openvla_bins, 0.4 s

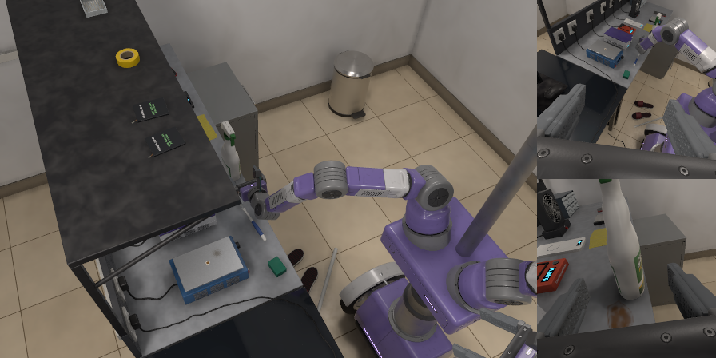R -97 -15 1752, -42 -54 73, 90 -34 26, 94. L 409 307 933, -62 -20 76, 71 -55 44, 94. Camera 1497, 1 -61 -80

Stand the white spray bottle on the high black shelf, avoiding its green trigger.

124 123 135 128 128 128 255 128 128 128 128 128 128 255
